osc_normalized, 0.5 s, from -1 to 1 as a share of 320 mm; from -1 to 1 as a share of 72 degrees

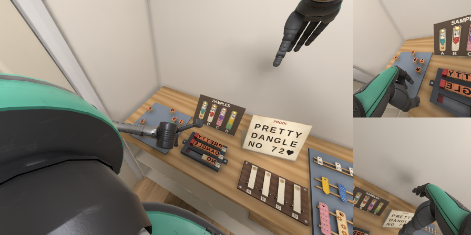R 552 52 1225, 0 0 -100, 100 0 0, 96, tips 15 -12 123, 21 106 124, 4 106 125, -13 107 122, -28 104 102. L 329 266 888, 12 -10 -99, -58 -81 1, 22, tips 15 -21 124, 15 -73 125, 6 -44 75, -10 -41 66, -21 -39 59. Base. Head 37 46. Camera 83 49 1390, 52 42 -74, 60 -80 -3

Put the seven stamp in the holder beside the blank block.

[0.000, 0.000, 0.000, 0.000, 0.000, 0.000, -1.00, 0.000, 0.000, 0.000, 0.000, 0.000, 0.000, 0.000, 0.000, 0.000, 0.000, 0.000, 0.000, 0.000, 0.000, 0.000, -0.100, 0.416, -0.015, 0.017, 0.084, 0.636, 0.53, 0.000, 0.000, 0.000, 0.000, 0.000, 0.000, 0.000, 0.000, 0.000, 0.000, 0.000, 0.000, 0.000, 0.000, 0.000, 0.000, 0.000, 0.000, 0.000, 0.000]
